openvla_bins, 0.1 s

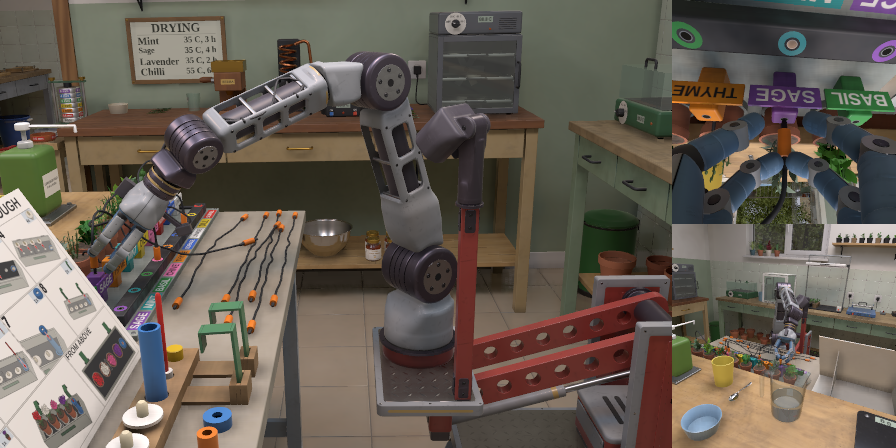R -400 53 1174, -65 74 17, 10 31 -95, 30, tips 18 -23 147, 18 23 147, -18 9 145, -18 -9 144. Base. Camera 1295, -2 -95 -30

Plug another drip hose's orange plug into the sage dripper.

128 129 128 128 128 128 61 128 128 128 128 128 128 128 128 128 128 128 128 128 128 128
